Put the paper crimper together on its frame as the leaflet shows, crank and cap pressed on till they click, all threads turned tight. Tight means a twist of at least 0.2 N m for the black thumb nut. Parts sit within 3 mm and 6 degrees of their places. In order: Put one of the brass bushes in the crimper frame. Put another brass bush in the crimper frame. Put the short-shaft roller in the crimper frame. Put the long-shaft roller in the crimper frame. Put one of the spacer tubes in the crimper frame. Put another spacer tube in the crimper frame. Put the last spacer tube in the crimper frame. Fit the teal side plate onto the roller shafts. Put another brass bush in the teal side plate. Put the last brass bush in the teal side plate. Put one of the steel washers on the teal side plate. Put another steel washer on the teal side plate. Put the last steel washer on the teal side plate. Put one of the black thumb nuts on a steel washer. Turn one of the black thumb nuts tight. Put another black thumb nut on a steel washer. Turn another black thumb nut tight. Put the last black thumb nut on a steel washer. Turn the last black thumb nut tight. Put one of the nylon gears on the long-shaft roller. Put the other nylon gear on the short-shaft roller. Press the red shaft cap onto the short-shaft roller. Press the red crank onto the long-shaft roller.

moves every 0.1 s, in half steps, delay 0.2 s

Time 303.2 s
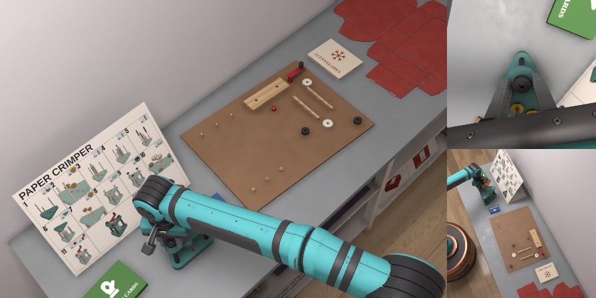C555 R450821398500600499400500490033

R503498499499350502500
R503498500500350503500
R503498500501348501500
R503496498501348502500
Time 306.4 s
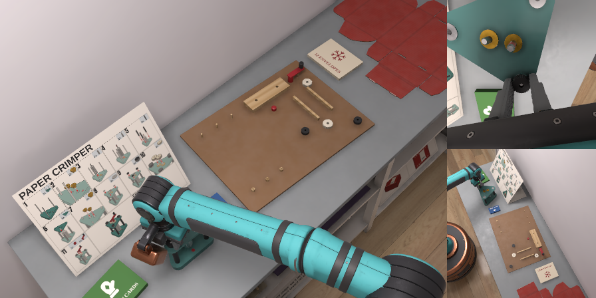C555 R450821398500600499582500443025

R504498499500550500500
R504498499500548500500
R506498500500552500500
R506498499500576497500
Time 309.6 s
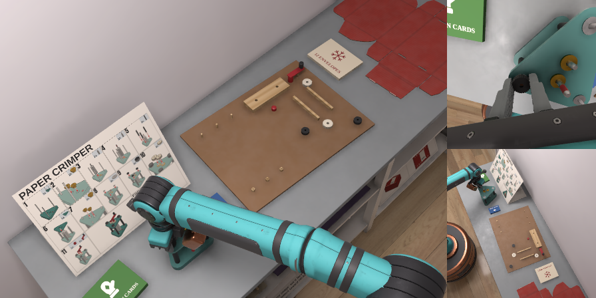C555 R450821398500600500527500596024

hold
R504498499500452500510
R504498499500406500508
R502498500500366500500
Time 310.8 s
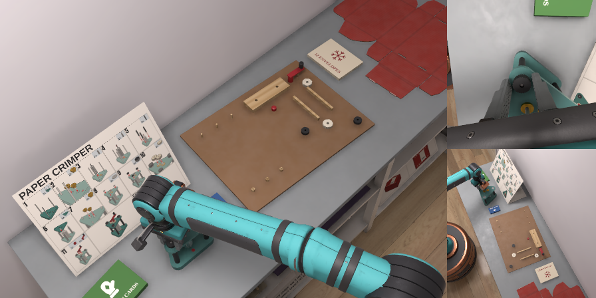C555 R450821398500600499402500521032

R502498500500348502500
R502496498500350502500
R503496499499350502500
R504496498499350502500
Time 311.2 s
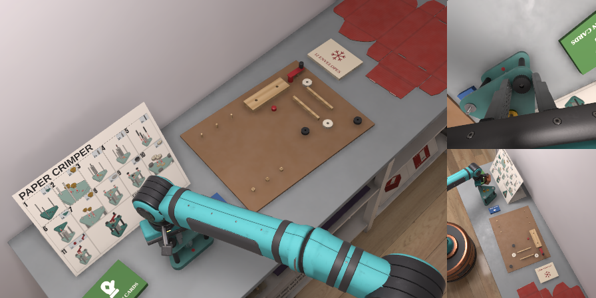C555 R450821399500600499419500442032

R504498499501348501500
R502498499501348502500
R502498499501348502500
R502498500500348500500
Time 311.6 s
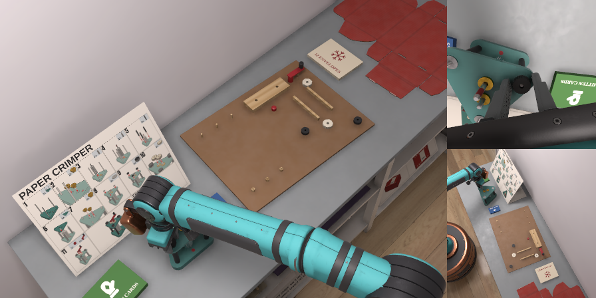C555 R450821398500600500489500401032

R502498500498348500500
R503498499500348500500
R503496499499350502500
R503496500499350501500
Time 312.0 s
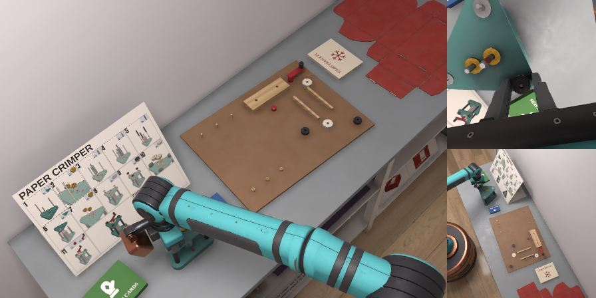C555 R450821399500600500574500433032

R503496498498348501500
R502498499500348500500
R502498498500348500500
R502498498500348500500
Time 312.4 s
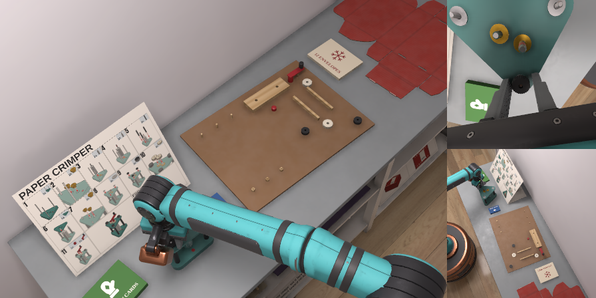C555 R450821398500600499600500499032

R502498498500356500500
R503498499500396500500
R503498500500440500500
hold
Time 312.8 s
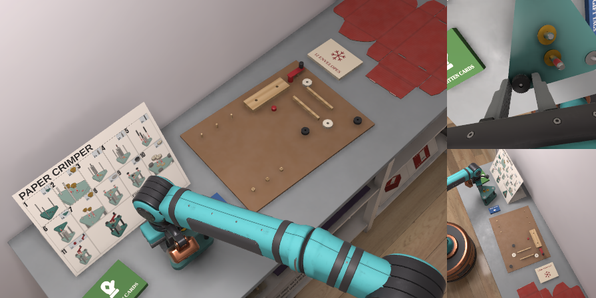C555 R450821398500600499571500570032

hold
hold
R502496499
R502496499501524502488
R502496499500566500500
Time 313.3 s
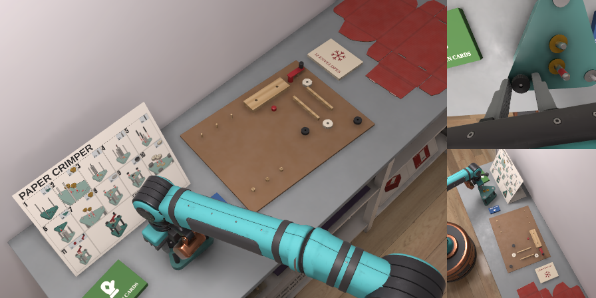C555 R450821398501600499564500577032

R503498500500606500500
R503498500500630500500
R503498500500638500500
R503498499500640500500
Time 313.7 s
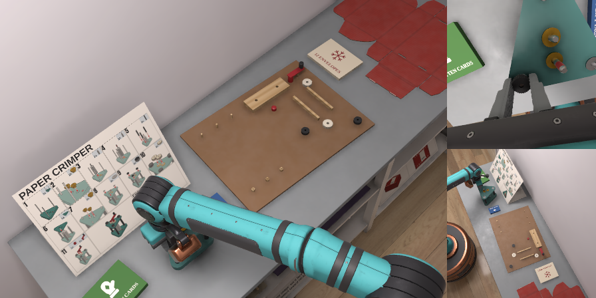C555 R450821398500600499587500550024

R504498499500642498500
R504498500500642498500
R504498499500642498500
R504498501502642499500
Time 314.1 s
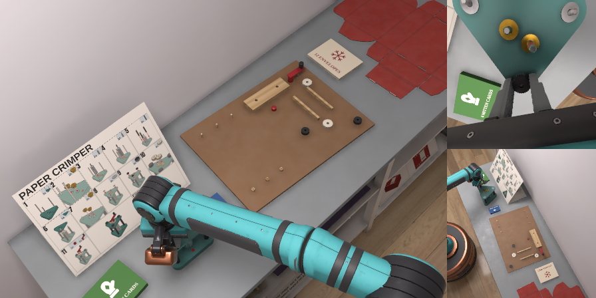C555 R450821398500600499594500466024

R504498500502642499500
R504498499501642499500
R506498499501642498500
R504498500501640498500
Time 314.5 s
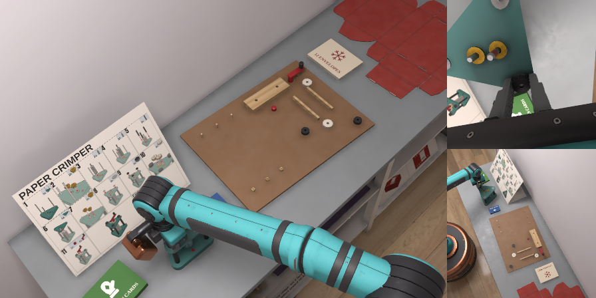C555 R450821398500600499551499414024

R504498499500640498500
R504498498500640498500
R504498499500642498500
R504498499500642500500
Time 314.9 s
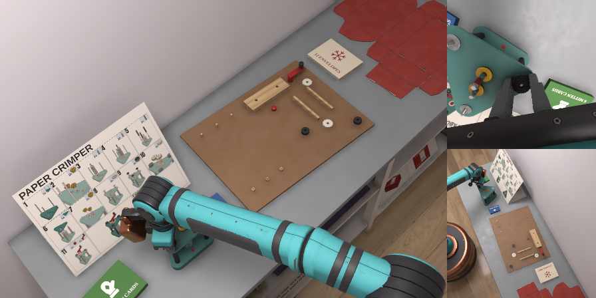C555 R450822398500600499476499403024

R504498500500642500500
R504496499501642499500
R504496498500642497500
R505498498499642497500
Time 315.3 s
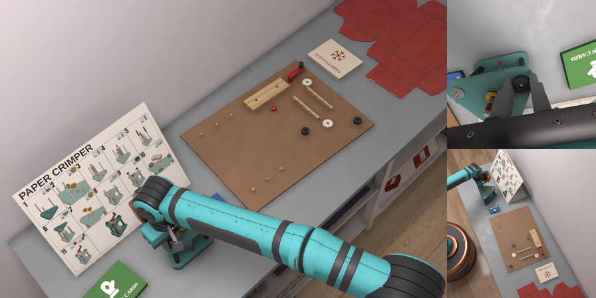C555 R450822399500600499414499448024

R504498499500642498500
R504496498500642498500
R504496499500640498500
R504498499499640498500
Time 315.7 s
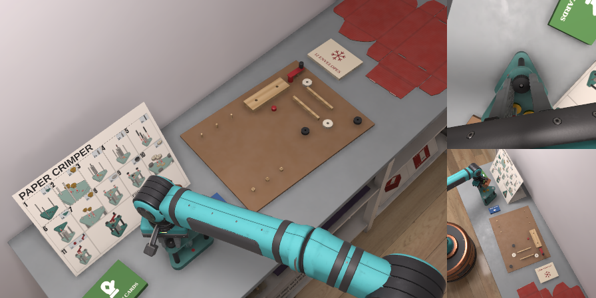C555 R450822399500600499406500533024

R503498498499640498500
R504498499500642497500
R504498498500642497500
R503498499499642497500
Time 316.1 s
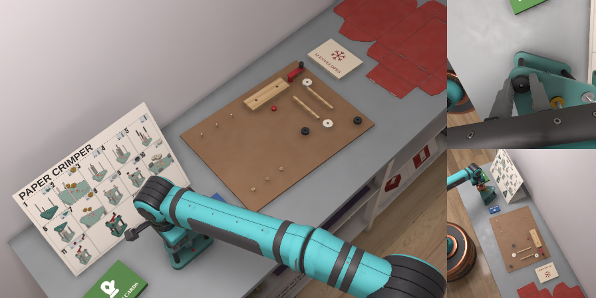C555 R450822398499600500447500585024

R502496499498618499500
R504496498498576500500
hold
R504496499500512500500
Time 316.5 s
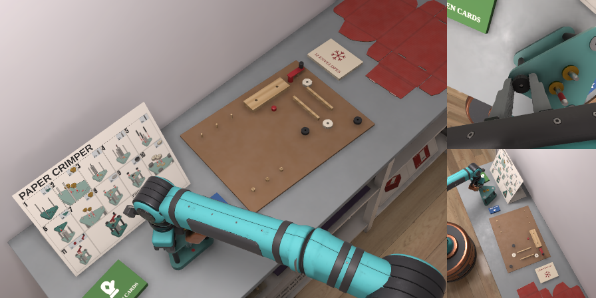C555 R450822398500600500522500598024

hold
hold
hold
R504496499500456500510
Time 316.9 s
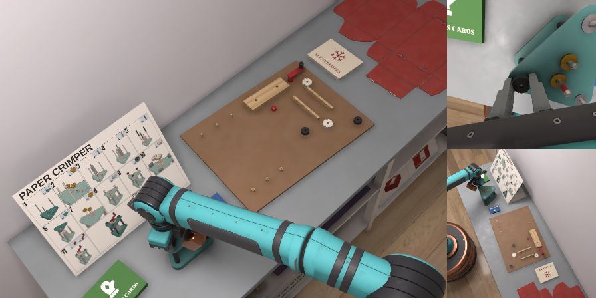C555 R450822398500600500527500596024

R504496499500412500509
R502498500500374500500
R502498500500360500500
R500498498500356500500
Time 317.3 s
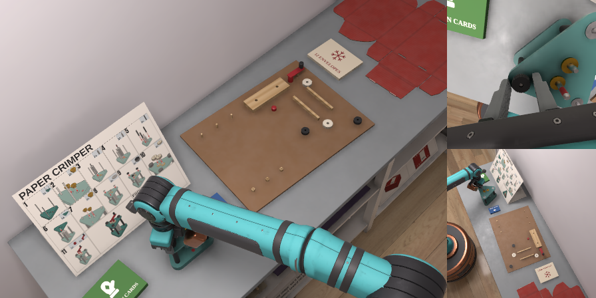C555 R450821398500600499502501600033

R502496499499356502500
R501498498499356502500
R503498500500358503500
R502498499501358502500
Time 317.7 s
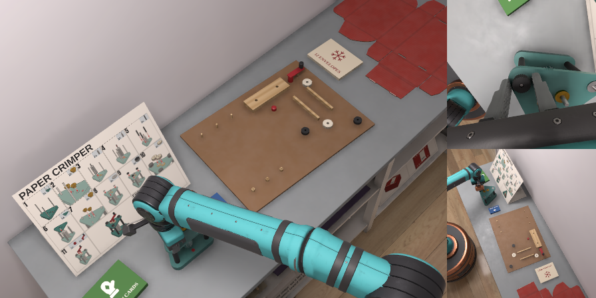C555 R450822398500600499430501572033

R504496498501358502500
R504496499501356502500
R504498500500356502500
R502498500500356502500
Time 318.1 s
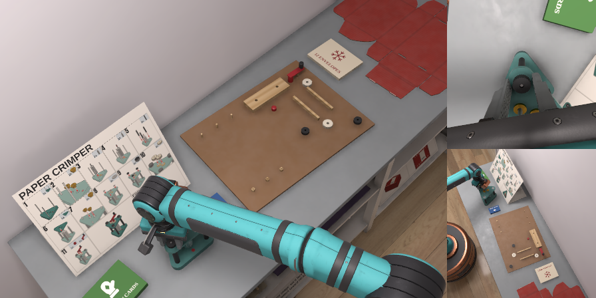C555 R450822398500600499400500501033

R502498499499356502500
R501496498500356500500
R501496498500364500500
R502496499500402500500
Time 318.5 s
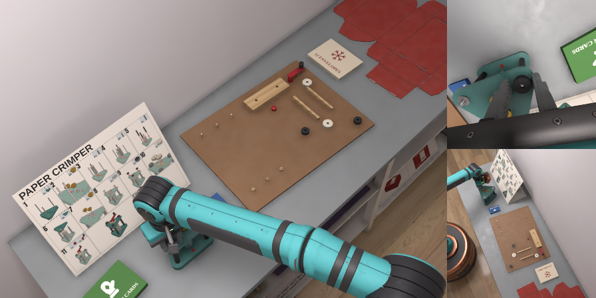C555 R450822398500600499430500429033

R502498499498444501500
R504498499
hold
hold
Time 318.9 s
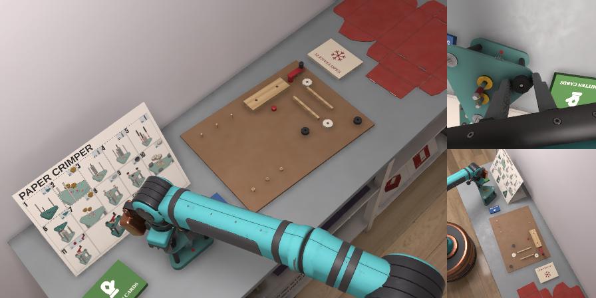C555 R450821398501600499475499403033

hold
R502498500502542500467
R502498500502584500500
R502498499502620499500
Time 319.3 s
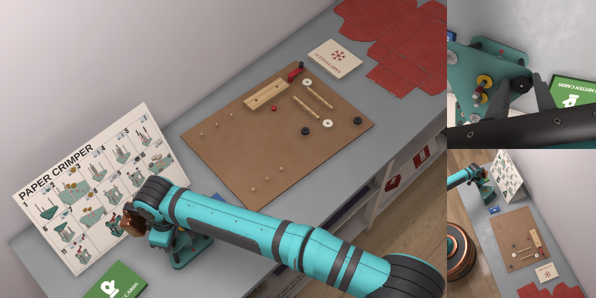C555 R450822398500600499473499404025

R502498499502632499500
R503498501502636499500
R503498500501638499500
R503498500501638498500
